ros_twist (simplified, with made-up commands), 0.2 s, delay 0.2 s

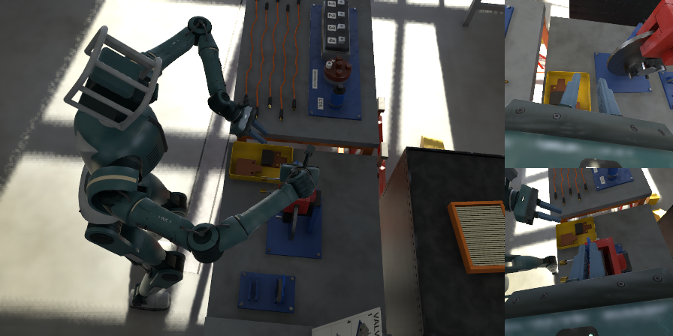R 574 -93 385, 8 73 -68, 99 -11 0, 5. L 486 126 241, 75 -23 -62, -30 -95 0, 28. Base. Camera 346 -984 1742, 5 54 -84, 100 -2 5

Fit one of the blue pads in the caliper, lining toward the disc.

right_twist: {linear: {x: -0.016, y: 0.001, z: -0.049}, angular: {x: 0.00, y: 0.00, z: 0.00}}
right_gripper: {position: 0.000}
left_twist: {linear: {x: 0.000, y: 0.000, z: 0.000}, angular: {x: 0.00, y: 0.00, z: 0.00}}
left_gripper: {position: 0.028}
cmd_vel: {linear: {x: 0.000, y: 0.000}, angular: {z: 0.00}}
